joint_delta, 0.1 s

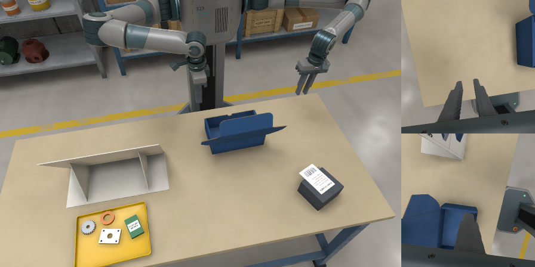R joints 112 35 -103 113 -74 83 -16, 537 -143 251, 0 0 -100, -100 -2 0, 0. L joints 101 68 -105 123 94 -79 56, 486 345 150, 1 -11 -99, 3 -99 11, 25. Torso joints 699. Base. Camera 1367 -258 1068, -62 9 -78, 18 98 -4

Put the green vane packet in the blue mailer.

R499503500501499500498504 L500497500501499499504500 B500494505
